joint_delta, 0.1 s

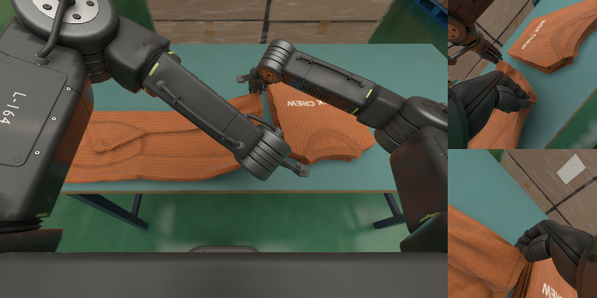R joints 71 32 -76 91 44 -72 56, 613 -99 103, -1 0 -100, 100 9 -1, 0, tips 12 46 98, 19 45 105, 2 49 106, -11 41 103, -23 43 92. L joints 105 0 -114 121 55 -76 118, 370 -96 105, -1 0 -100, -98 22 1, 0, tips 13 -32 106, 18 -43 106, 5 -42 106, -11 -39 102, -24 -40 92. Torso joints 691. Base. Head 0 58. Camera 123 -2 546, 53 0 -85, 0 -100 0

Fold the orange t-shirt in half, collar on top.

R571472450492537479516500t505519487i496481490m502487494r500501500l500500500 L547565515545541553462500t505458475i497523488m500511494r500499500l500500500 B500500500
